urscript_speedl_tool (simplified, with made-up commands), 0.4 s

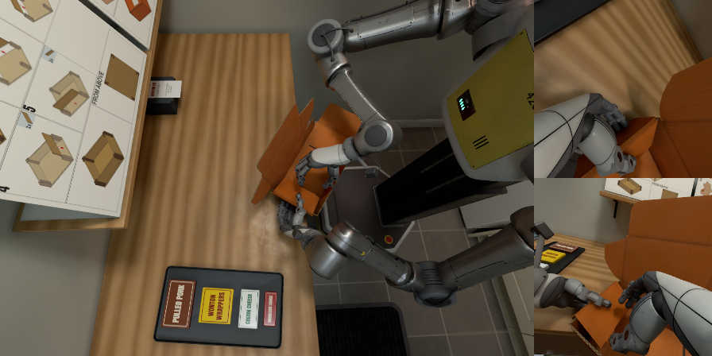R 161 697 240, -8 94 -34, -97 1 26, 53, tips 13 16 134, 25 86 135, 6 86 135, -12 86 131. L 97 759 198, 3 26 97, 54 -82 20, 50, tips 13 -17 134, 25 -82 136, 6 -84 135, -11 -82 131. Base. Camera 814, 3 94 34, 100 -3 0

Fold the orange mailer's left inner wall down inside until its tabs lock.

right: speedl(in_tool([0.002, -0.028, 0.004, -0.03, 0.02, -0.11]), a=5)
right: rq_move(108)
right: set_thumb([-0.001, -0.006, 0.000])
right: set_index([0.000, 0.007, 0.000])
right: set_middle([0.001, 0.009, 0.000])
right: set_ring([0.000, 0.008, 0.000])
left: speedl(in_tool([0.000, 0.000, 0.000, 0.00, 0.00, 0.00]), a=5)
left: rq_move(171)
left: set_thumb([0.000, -0.004, 0.001])
left: set_index([0.000, 0.000, 0.000])
left: set_middle([0.000, 0.003, 0.000])
left: set_ring([-0.003, -0.002, 0.002])
set_base([0.000, 0.000, 0.000])
